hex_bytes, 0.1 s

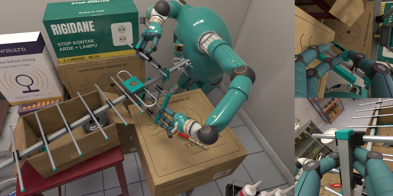R -16 450 649, -34 45 -83, -78 36 51, 0, tips 0 0 141, 12 1 144, -12 1 144. L 60 671 527, -65 37 66, -23 -93 29, 19, tips 0 16 147, 12 -33 147, -12 -8 143. Camera 865, 0 73 68, 100 0 0

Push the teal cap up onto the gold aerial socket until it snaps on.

800801800800800800FFF80080080080080080080080080080F81880C74E82C775F74800800800800800800800800800
